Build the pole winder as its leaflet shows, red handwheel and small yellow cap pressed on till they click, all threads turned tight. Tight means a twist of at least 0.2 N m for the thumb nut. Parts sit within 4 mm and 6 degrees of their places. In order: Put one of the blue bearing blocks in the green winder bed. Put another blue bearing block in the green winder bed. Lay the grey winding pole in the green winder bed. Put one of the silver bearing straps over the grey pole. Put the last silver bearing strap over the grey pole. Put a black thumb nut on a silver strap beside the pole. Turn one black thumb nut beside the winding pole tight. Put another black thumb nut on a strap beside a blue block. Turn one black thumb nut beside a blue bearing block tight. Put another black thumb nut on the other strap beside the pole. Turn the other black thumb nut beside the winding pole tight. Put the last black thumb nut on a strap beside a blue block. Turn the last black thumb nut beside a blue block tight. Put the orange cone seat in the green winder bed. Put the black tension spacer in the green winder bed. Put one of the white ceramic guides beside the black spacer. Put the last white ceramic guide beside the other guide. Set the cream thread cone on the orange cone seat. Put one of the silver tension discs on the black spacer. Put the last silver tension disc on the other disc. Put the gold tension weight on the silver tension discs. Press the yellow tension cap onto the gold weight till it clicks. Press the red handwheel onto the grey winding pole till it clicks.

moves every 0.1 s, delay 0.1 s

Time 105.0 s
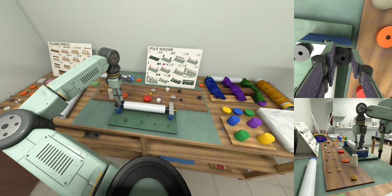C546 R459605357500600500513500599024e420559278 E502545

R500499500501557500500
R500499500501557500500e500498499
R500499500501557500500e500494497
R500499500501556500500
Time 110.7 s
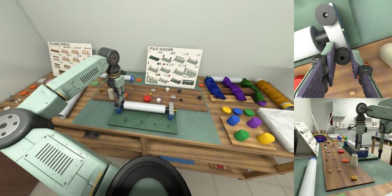C546 R459605358500600500412500547024e420559278 E502545

R500500499500557500500
R500500499500556500500e500502501
R500500500501557501500e500496498
R499500500501556500500
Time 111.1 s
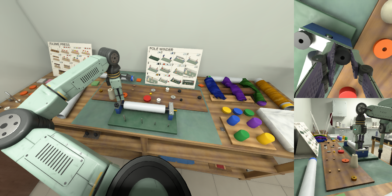C546 R459605358500600500483500599024e420559278 E502545

R499500500501556500500
R499500500501557500500e500499499
R499500500501557501500e501492498
R499500500501557501500
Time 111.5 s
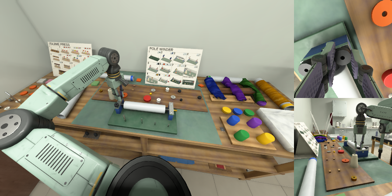C546 R459605358500600500560500580024e420560278 E502545

R499500500501557500500
R499500501501557500500
R499500501501554500500
R499500501501544500500
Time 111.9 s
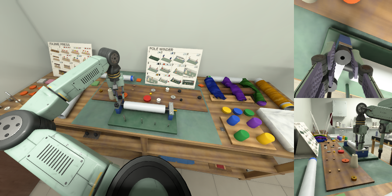C546 R459605357500600500599500511024e420561278 E502545

R499500501501530500512
R499500501501517500500
hold
R500500500500501500500
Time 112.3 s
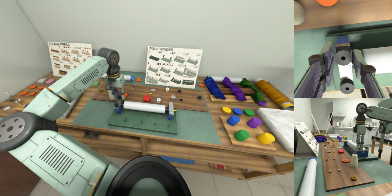C546 R459605357500600500596500474034e420564278 E502545

R501500500
hold
hold
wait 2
R500500500500477500500
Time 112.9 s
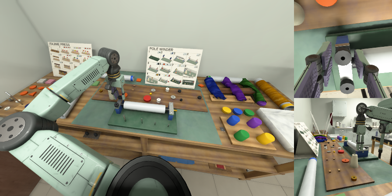C546 R459605357500600500596500473036e420564279 E502545

R500500500500454500500e501487497
R500500500500444500500e503473493
R500499500500443500500
R499499500500443499500
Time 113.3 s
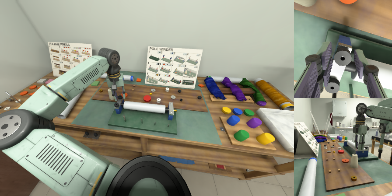C546 R459605357500600500597500525036e420558277 E502545

R500500501500443499500
R500500500500442500500
R500500500500442500500e502490498
R500500500500442500500
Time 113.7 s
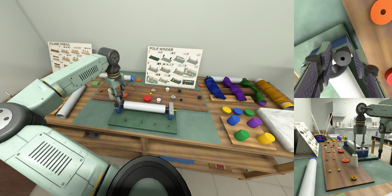C546 R459605358500600500547500588036e422551276 E502545

R500500500500442500500
R500500500500443500500
R500499500501441500500e502492497
R499500500501442500500e499502499
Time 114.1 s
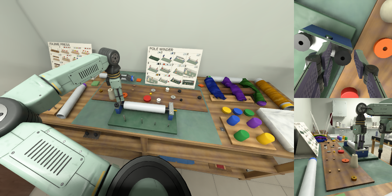C546 R459605358500600500466500594036e423546275 E502545

R500500500500442499500e498505500
R500500500500443499500
R500500500500443500500e500501501
R500500500500443500500e500502501
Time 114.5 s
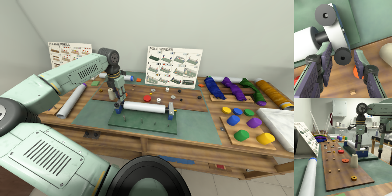C546 R459605358500600500408500538036e423546274 E502545

R500501500500443500500e501499501
R499500500500442500500e500501501
R500500500500442500500
R500500500500443499500e499504501
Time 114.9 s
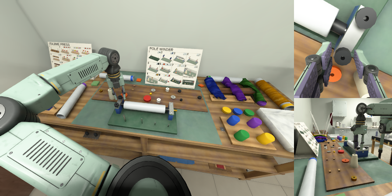C546 R459605358500600500410500457036e423546275 E502545

R500499500500442500500e499502500
R500500500500443500500e500499500
R500500500500446500464e499502500
R500501499500462499500
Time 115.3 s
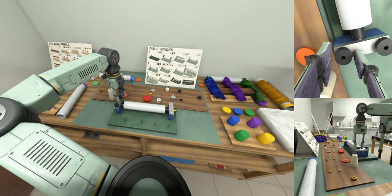C546 R459605358500600500461500408036e423546275 E502545

R500501500500479499500
R500500500500492500500
hold
hold
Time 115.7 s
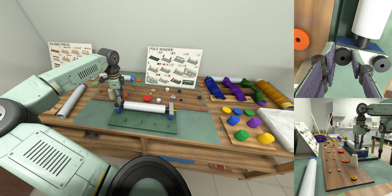C545 R459605357500600500508500400025e423547275 E502545

hold
hold
R500500501500523500500
R500500501500546500500
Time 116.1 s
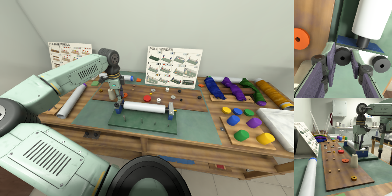C546 R459605357500600500508500400024e423547275 E502545

R500500501500557500500
R501500501500558500500e496517504
R501500501500557500500
R501500501500556500500
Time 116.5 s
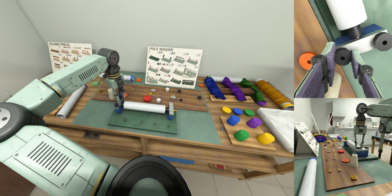C546 R459605357500600500440500420024e421552276 E502545

R501500500500556500500
R501499500501556500500
R501499500501556500500
R500499500500556500500
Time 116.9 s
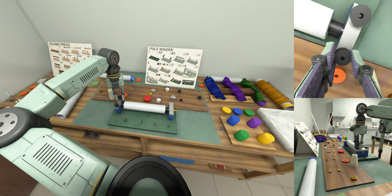C546 R459605358500600500401500488024e420558277 E502545

R500499500500556500500e501498501
R500499500500556501500
R500499500500556501500
R500499500500556500500e500504502
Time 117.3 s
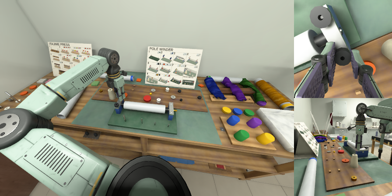C546 R459605358500600500417500556024e420559277 E502545

R500499500500556500500e501492498
R500499500501556500500
R500499500501557500500
R500499500501556500500e499505500
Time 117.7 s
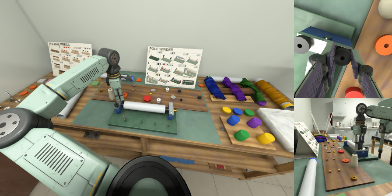C546 R459605358500600500494500600024e420559277 E502545

R499499500501557500500e500494497
R499499500501555500500
R499499500501556500500
R499499500501557500500e500499499
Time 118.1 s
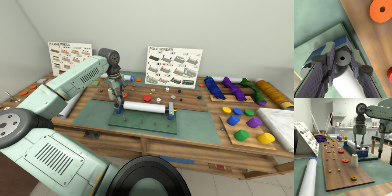C546 R459605358500600500567500574024e420559278 E502545

R499499500501556500500e501492498
R499499501501555500500
R499499501501543500500
R499499501501530500512
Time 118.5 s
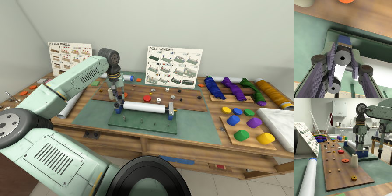C546 R459605357500600500600500502024e420559277 E502545

R499499501501516500500
hold
R500500500500501500500
hold
